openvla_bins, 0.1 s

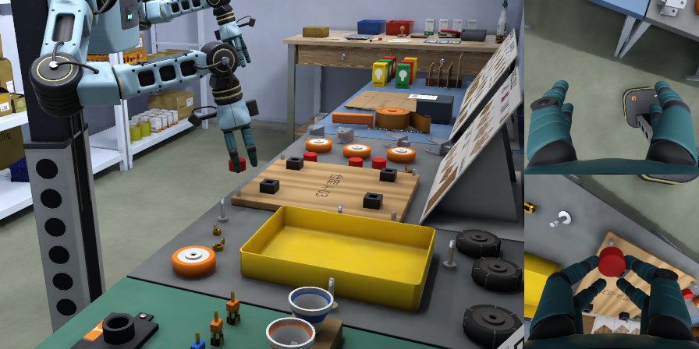R -38 -30 1197, 22 91 36, -13 -34 93, 29, tips 18 -22 131, 19 22 131, -19 15 130, -19 -15 130. L -72 -368 1857, 31 92 25, -11 29 -95, 112, tips 19 66 131, 19 -66 131, -19 -66 131, -19 66 131. Base. Camera 1316, -1 -94 -34

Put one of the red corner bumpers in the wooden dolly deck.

128 139 132 129 127 130 31 128 128 128 128 128 128 128 128 128 128 128 128 128 128 128 128 128 128 255 128 128 128 128 128 128 128 128 128 128 128 128 128 128 128
